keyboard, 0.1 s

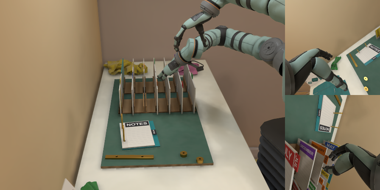R 89 598 1418, -16 66 74, -87 27 -42, 26, tips 13 20 104, 20 59 105, 6 59 105. L 148 356 1088, 0 100 0, 97 0 23, 81, tips 13 10 103, 18 -89 104, 3 -90 105. Base. Camera 800, -1 44 90, 100 3 0

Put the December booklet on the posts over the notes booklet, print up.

R> d1 w9 k3 e3 j1
